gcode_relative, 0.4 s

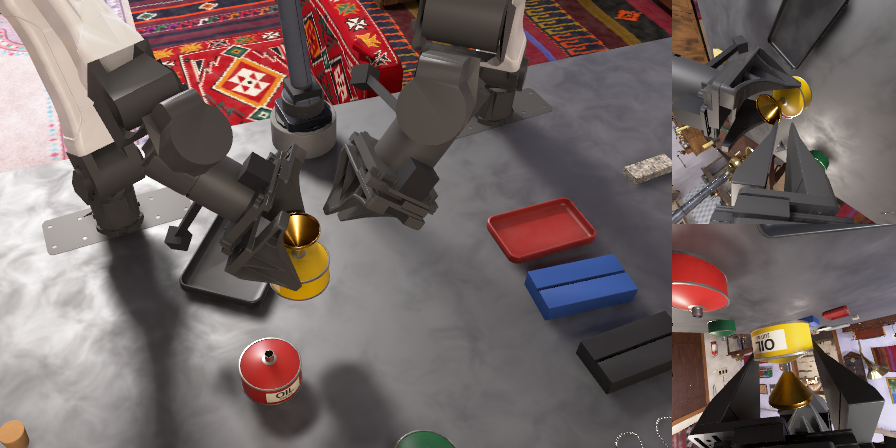R 319 -133 910, 43 71 -56, -85 52 0, 69. L 326 -86 979, 1 -59 -81, 24 78 -57, 16. Camera 827 -306 1519, -64 28 -72, 40 92 0

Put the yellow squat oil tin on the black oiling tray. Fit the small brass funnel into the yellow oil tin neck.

T1 G91 G1 X-42.4 Y-14.0 Z-5.9 A-0.3 B0.4 C12.4 S58.9
T2 G91 G1 X6.3 Y53.9 Z17.5 A-0.2 B-0.1 C5.7 S15.9
